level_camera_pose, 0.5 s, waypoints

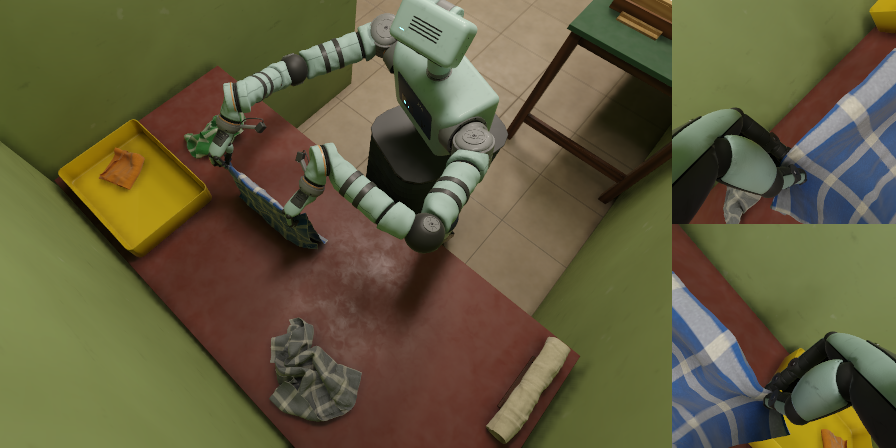R -304 959 605, -7 100 -7, -63 -10 -77, 0, tips 13 32 104, 18 39 105, 4 36 103. L -100 961 437, -6 100 -7, 64 9 77, 0, tips 15 -31 105, 18 -42 106, 3 -38 103. Base. Camera 1178, 1 91 40, 100 -1 0
R424740401493600493437490423000t500500500i500500500m500500500 L475740359494600493564509577000t500500500i500500500m500500500 B500500500

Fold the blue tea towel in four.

R424730401493600493437490423000t505532480i495476484m501491494 L475730359494600493564510577000t503463478i497525485m501507494
